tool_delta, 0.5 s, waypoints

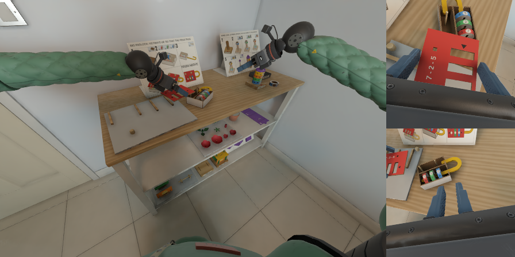R 225 209 629, -61 63 48, 62 0 78, 20. L -75 291 575, 52 69 50, 69 -1 -72, 107. Base. Camera 410, 0 69 72, 100 0 0

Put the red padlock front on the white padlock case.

R500500499500500500500 L598510590521501481494
